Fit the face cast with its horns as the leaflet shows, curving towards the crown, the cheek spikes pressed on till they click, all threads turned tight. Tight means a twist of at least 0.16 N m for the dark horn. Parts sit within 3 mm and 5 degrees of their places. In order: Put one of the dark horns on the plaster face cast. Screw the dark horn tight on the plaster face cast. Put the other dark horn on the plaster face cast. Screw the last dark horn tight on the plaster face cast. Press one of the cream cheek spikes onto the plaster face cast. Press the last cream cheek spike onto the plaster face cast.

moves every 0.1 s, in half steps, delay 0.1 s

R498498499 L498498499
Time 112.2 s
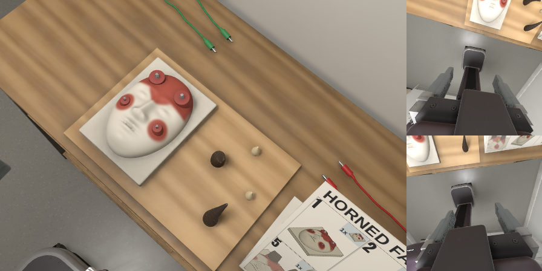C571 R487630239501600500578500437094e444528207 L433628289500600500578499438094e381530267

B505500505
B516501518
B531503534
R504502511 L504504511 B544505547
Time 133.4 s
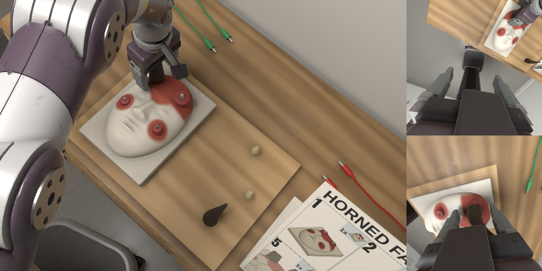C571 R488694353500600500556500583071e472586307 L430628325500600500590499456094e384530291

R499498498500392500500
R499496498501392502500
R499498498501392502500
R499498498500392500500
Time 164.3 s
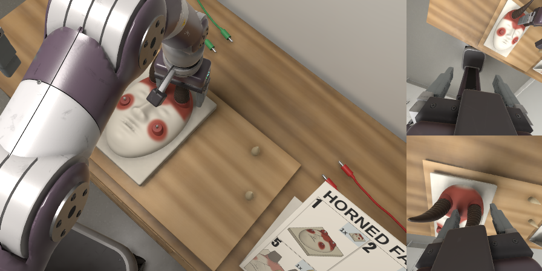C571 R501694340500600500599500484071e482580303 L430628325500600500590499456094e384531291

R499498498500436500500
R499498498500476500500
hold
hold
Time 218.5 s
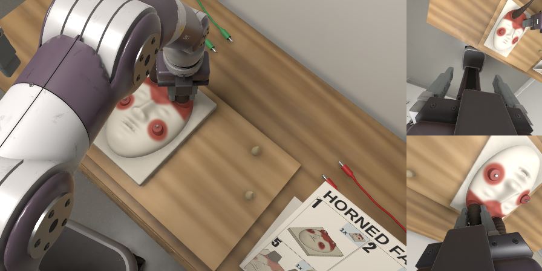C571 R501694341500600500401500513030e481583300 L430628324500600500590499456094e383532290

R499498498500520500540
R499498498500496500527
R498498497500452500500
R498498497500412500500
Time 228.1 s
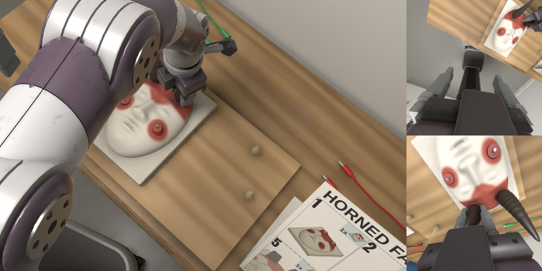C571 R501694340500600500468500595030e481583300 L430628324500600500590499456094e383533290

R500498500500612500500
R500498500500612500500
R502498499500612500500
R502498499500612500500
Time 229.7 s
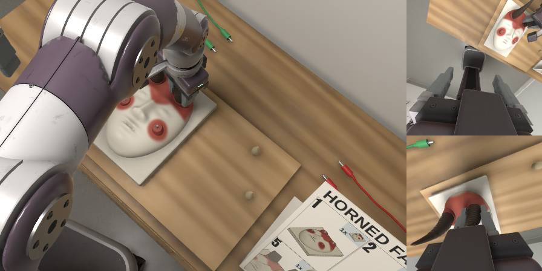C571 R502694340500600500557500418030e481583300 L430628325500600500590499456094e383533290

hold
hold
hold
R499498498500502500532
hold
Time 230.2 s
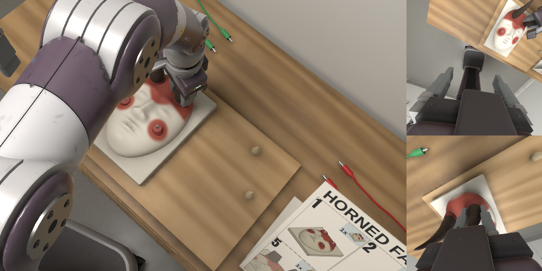C571 R502694341500600500552500415030e481583300 L430628325500600500590499456094e383533290

hold
hold
hold
hold
R499458498
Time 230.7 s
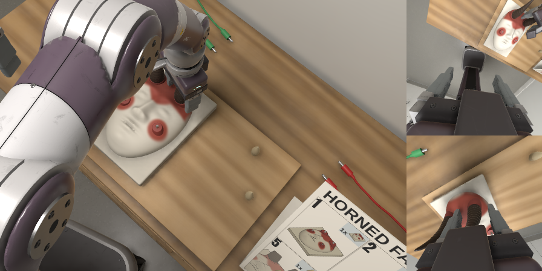C571 R502694340500600500551500414062e481583300 L430628325500600500590499456094e383532290

R502418496
R510390490
R524392479500502500491
R555418464500520500500
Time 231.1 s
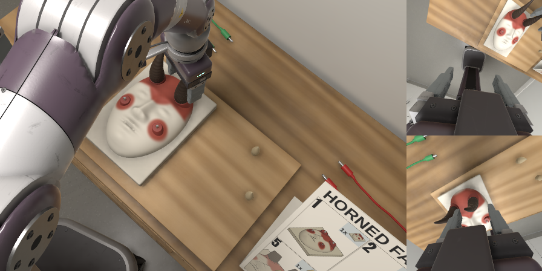C571 R504675339500600501551501414053e480569294 L430628324500600499590499456094e383532290

R583460448498540501492
R596506441498562501500
R594542442498578501500
R585568446497586500500
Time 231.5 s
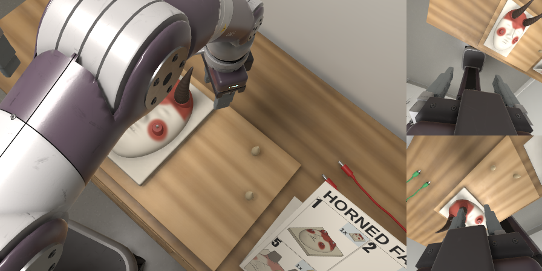C571 R522674328499600501513501401045e490569288 L430628324500600500590499456094e383533290

R577584452497586500500
R568592457499586498500
R562592459500582497500
R554582465500572497500
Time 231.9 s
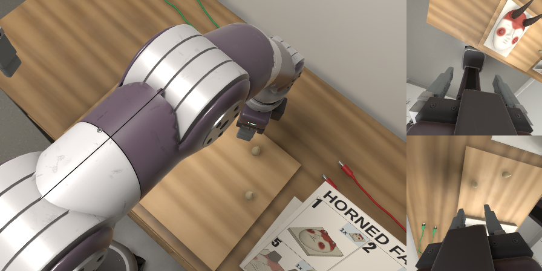C571 R537692319499600500455500411045e502584286 L430628325500600500590499456094e383532290

R541564472500558497500
R522536483500534497500
hold
R499498498502502499500
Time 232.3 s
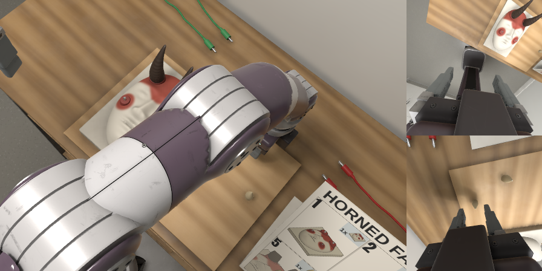C571 R543702315500600500432500426045e506593284 L431628324500600500590500456094e383532290

R497498500
hold
R499502498
R496524495499500498500
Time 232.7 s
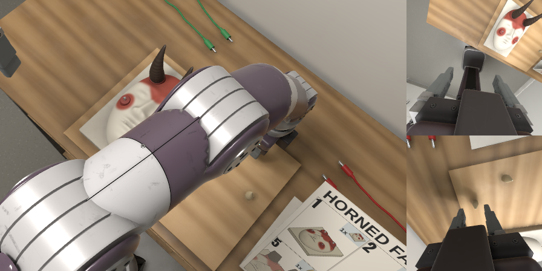C571 R543702315500600501432500427045e506593284 L430628324500600500590500456094e383533290

R494548495
R492554496
R496544498
R496526498
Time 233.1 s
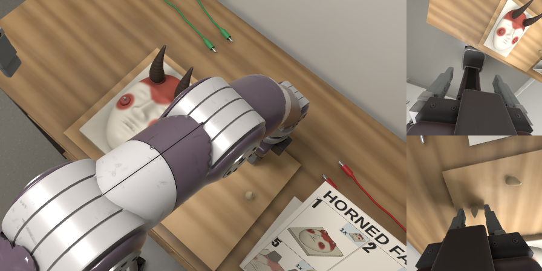C571 R542712314500600500432500426045e507602285 L431628325500600500590500456094e383532290

hold
hold
hold
hold
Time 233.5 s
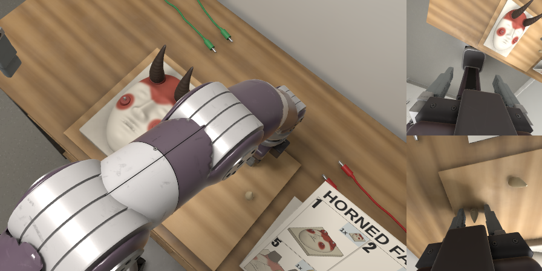C571 R542713314500600500432500427045e507603285 L430628324500600500590500456094e383532290

R499498498
R499498498500500500460
R499498498500500500460
R497496500500500500465
hold
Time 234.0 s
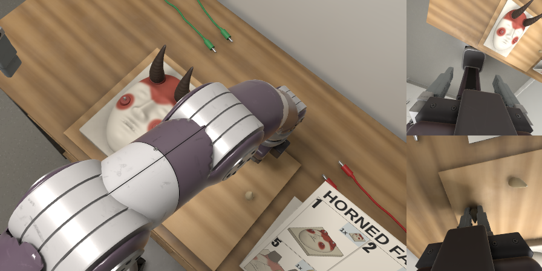C571 R542713314500600500432500427017e507603285 L431628324500600500590500456094e383533290

hold
hold
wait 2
R491470502
R481440504
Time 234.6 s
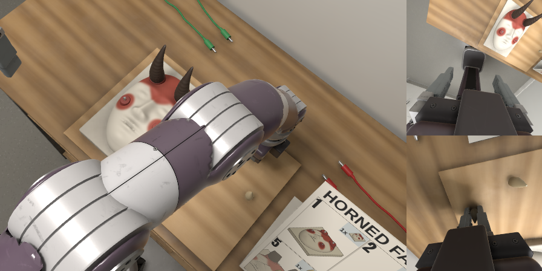C571 R542712314500600500432500427017e506601285 L431628324500600500590500456094e383533290

R452420513
R421418522
R400420530e444408525 Le501502502
R390430533
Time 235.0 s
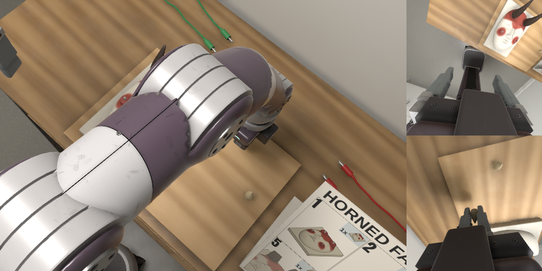C571 R528696319501600501432501427017e498582288 L430628324500600499590500456094e383533290

R384442535
R379452536
R376462535
R373474538
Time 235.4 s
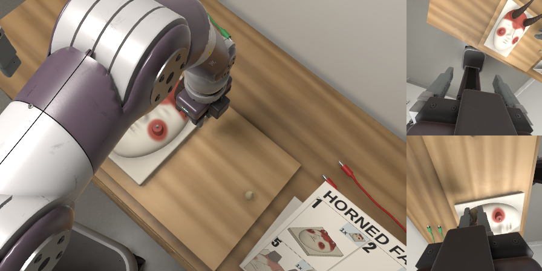C571 R504686327501600500432501427017e483571293 L430628325500600500590500456094e383533290

R372486539
R376496538
R391500532
R412500523
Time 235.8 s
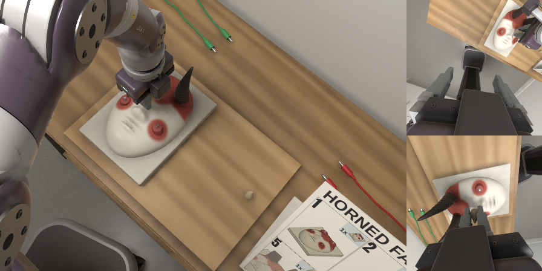C571 R480684335501600500432501427017e468569298 L430628325500600500590500456094e383533290

R447500512
hold
hold
hold
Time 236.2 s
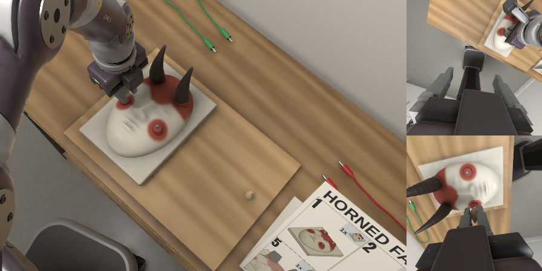C571 R474684337500600500432500427017e464569299 L430628325500600500590499456094e383533290

hold
R494510505
R489522508
R490530507
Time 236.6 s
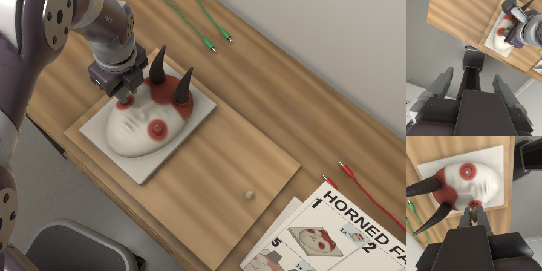C571 R473687338500600500432500426017e463571300 L430628324500600500590499456094e383533290

R495530504
R498524501
R499518498
R499516496
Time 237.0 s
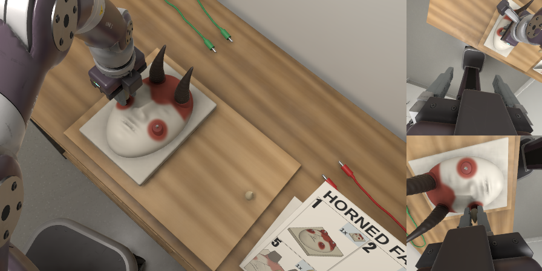C571 R472692339500600500432500426017e463576302 L430628325500600500590499456094e383533290

R499514498
R500510500
hold
hold
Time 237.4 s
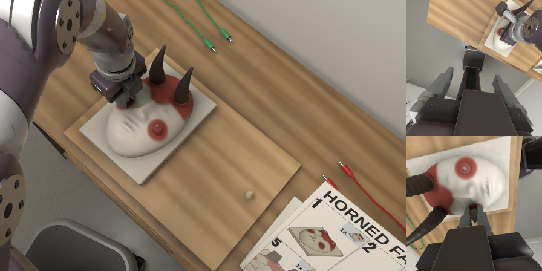C571 R472694339500600500432500426017e464577303 L430628324500600500590499456094e383533290

R499506498
R499512498
R499514498
R500516500
hold
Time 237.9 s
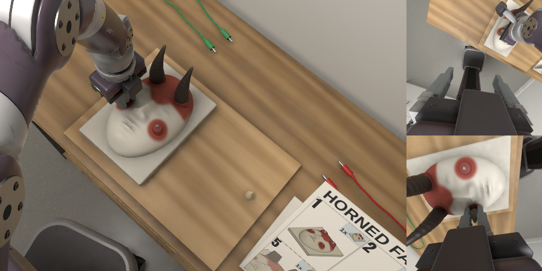C571 R472695339500600501432500426017e464578303 L430628324500600500590499456094e383533290

hold
R502508499
R502502499
hold
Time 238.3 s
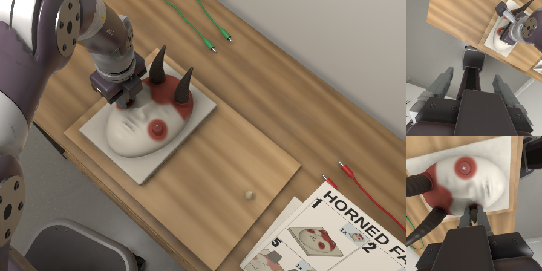C571 R472695339500600500432500426017e464578303 L430628324500600500590499456094e383533290

hold
hold
R502498499
R502494499
R502492499
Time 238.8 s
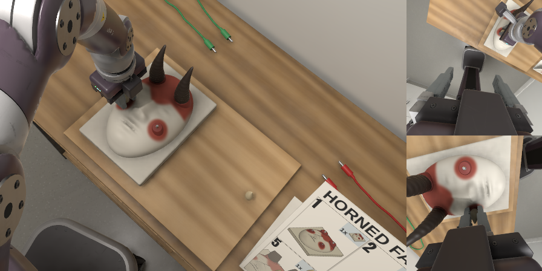C571 R472695339500600500432500426017e464578303 L430628325500600500590499456094e383533290

hold
hold
R502496499499500498519
R502498499
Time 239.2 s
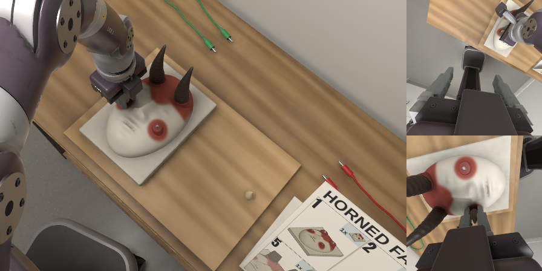C571 R472695339500600500432500426021e464577303 L430628325500600500590499456094e383533290

R499500498500500500500
hold
hold
hold
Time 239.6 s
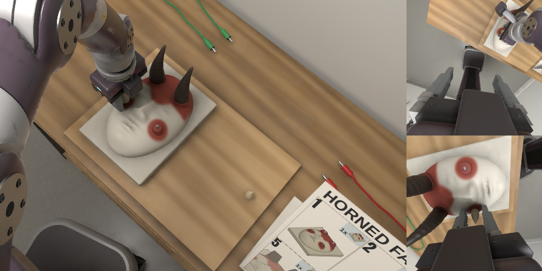C571 R472695339500600500432500426036e464578303 L430628325500600499590499456094e383533290

hold
hold
R521474482500500500503
R547454462500500500507
R575460444
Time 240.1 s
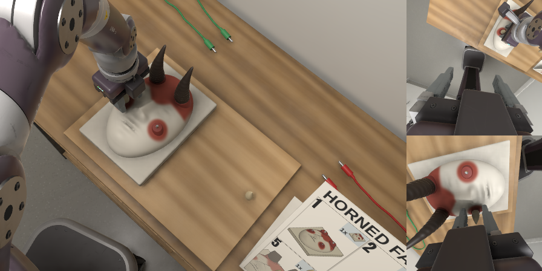C571 R477690335500600500432500426043e466573300 L430628325500600499590499456094e383533290

R593482430
R602498423
R605506423
R605514423
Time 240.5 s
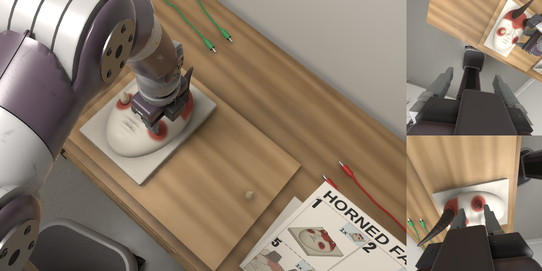C571 R497689321499600501432500426043e480570292 L430628324500600499590499456094e383533290

R602520423
R601524424
R601528424
R601532424
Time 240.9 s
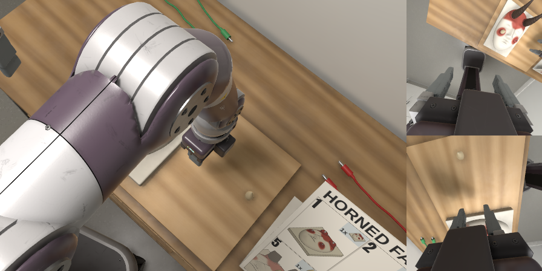C571 R518694305499600500432500426043e496574283 L430628324501600499590499456094e383533290

R598532427
R583528438
R567522450
R538510471
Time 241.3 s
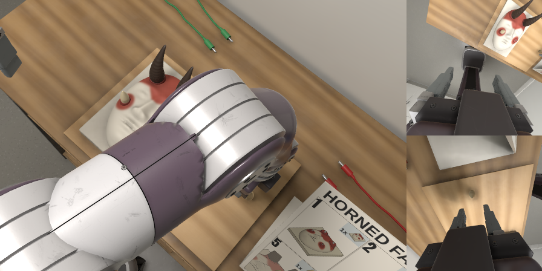C571 R535701292499600500432499426043e507581274 L431628324500600500590499456094e383533290

R513502488
hold
R497498500
hold
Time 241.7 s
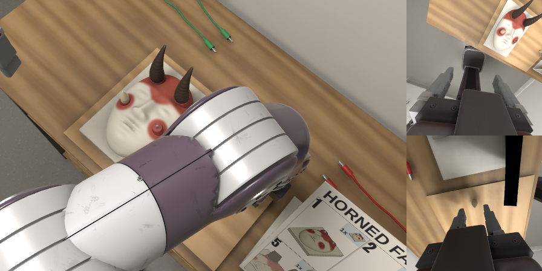C571 R537701291500600500432500426043e508582273 L430628325500600500590499456094e383533290

hold
R500524497
R499550496
R498556494
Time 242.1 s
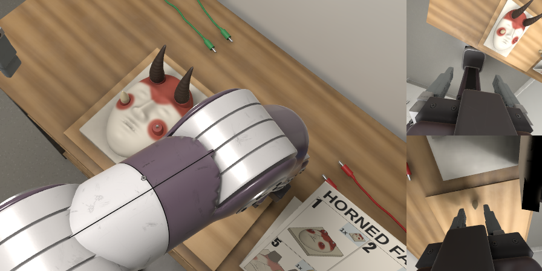C571 R537706290500600500432500426043e510587274 L430628324500600500590500456094e383533290

R498546497
R499526498
R496508498
hold
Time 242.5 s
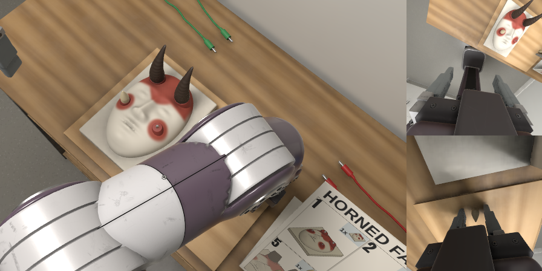C571 R537713290500600500432500426043e511592274 L431628324500600500590500456094e383533290

hold
R497498500502500499460
R498498501500500500460
R499498498500500500468
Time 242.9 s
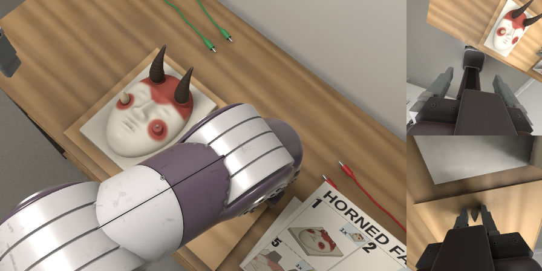C571 R537713290500600500432500426017e511592274 L430628324500600500590500456094e383533290

R499496498
hold
hold
R497498500
hold
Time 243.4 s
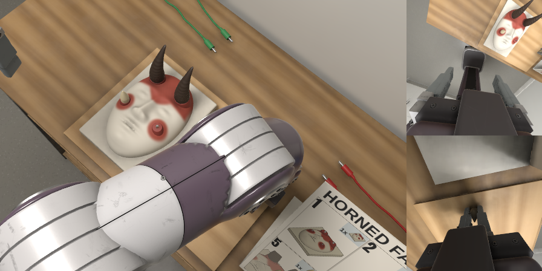C571 R537713290500600500432500426017e511592274 L430628324500600500590500456094e383533290

hold
R492472503
R482444509
R456430525
R430432543
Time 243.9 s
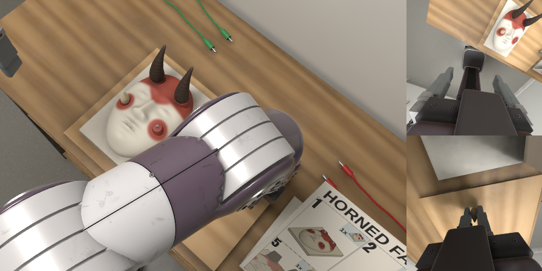C571 R534704292501600500432501426017e507583275 L431628324500600500590500456094e383533290

R412440556
R402450563
R398458564
R397460563
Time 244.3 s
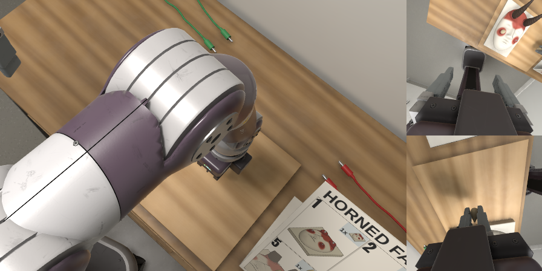C571 R515694305501600500432501426017e494573284 L430628325500600500590500456094e383533290

R397458563
R401460562
R414464555
R430472543
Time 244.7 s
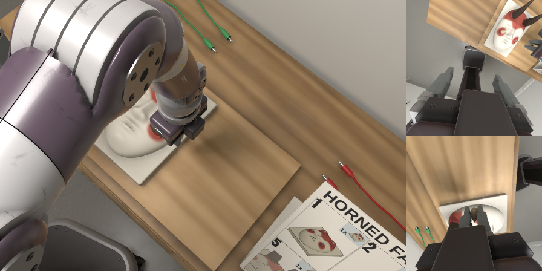C571 R496686318501600500432501426017e479566290 L430628324500600500590500456094e383533290

R458484524
R483492508
hold
hold
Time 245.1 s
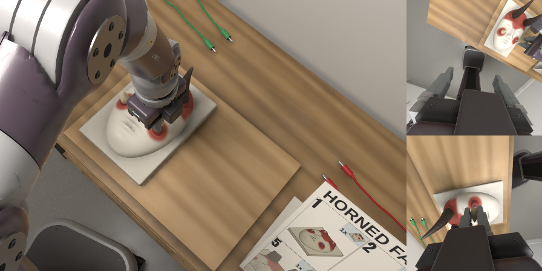C571 R491684321500600500432500426017e475565291 L430628325500600500590499456094e383533290

R492512503
R486524508
R488532507
R494530505
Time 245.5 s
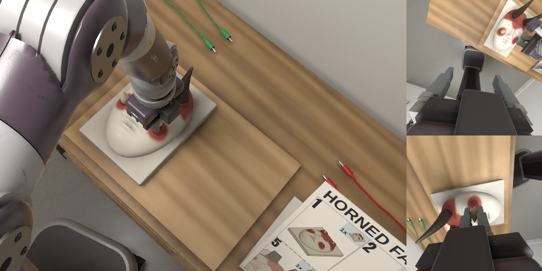C571 R489688323500600500432500426017e475569294 L430628325500600500590499456094e383533290

R497524500
R499518498
R499516498
R499514498
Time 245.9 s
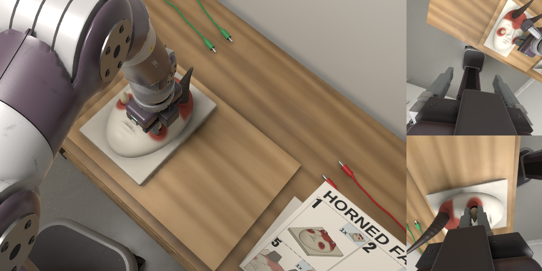C571 R489693323500600500432500426017e476572295 L430628324500600500590499456094e383533290

R499508498
hold
hold
R499506498
R499512498
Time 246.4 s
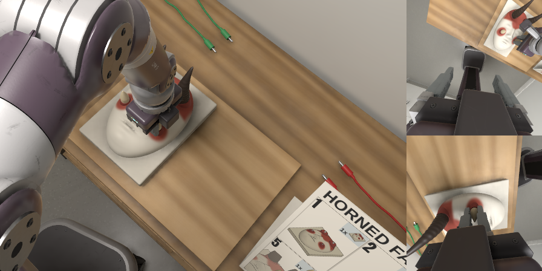C571 R489694323500600500432500426017e476573296 L430628324500600500590499456094e383533290

R499514498
R499514498
R499514498
hold
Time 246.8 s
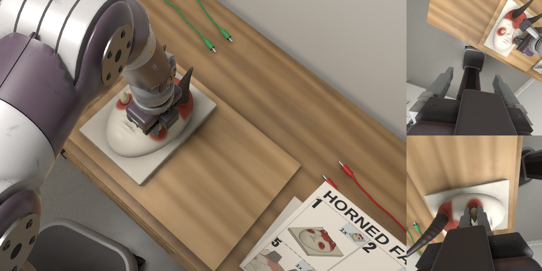C571 R489694323500600501432500426017e476574296 L430628324500600500590499456094e383533290

R499508498
R499502498
hold
hold
